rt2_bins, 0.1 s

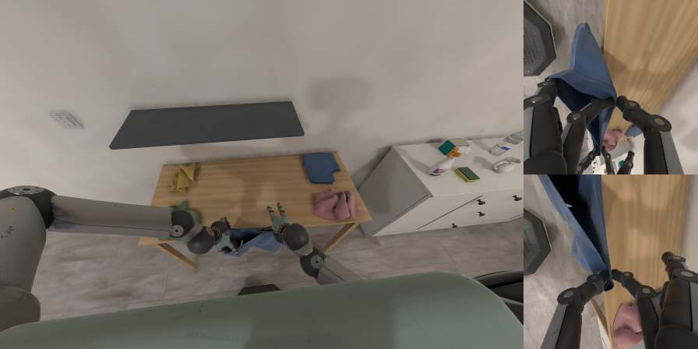R 400 -93 164, 49 13 -86, 87 -3 49, 0, tips 0 -10 146, 23 78 145, 0 6 148, -23 87 142. L 399 102 166, 41 -19 -89, 91 7 41, 0, tips 0 16 145, 23 -77 146, 0 -1 145, -23 -87 142. Base. Head -6 52. Camera 128 -7 879, 61 -6 -79, -10 -99 0

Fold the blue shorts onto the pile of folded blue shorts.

0 127 128 120 128 132 128 255 128 128 128 128 128 128 128 128 128 128 128 128 127 128 120 128 132 128 255 128 128 128 128 128 128 128 128 128 128 128 128 128 128 128 128 128
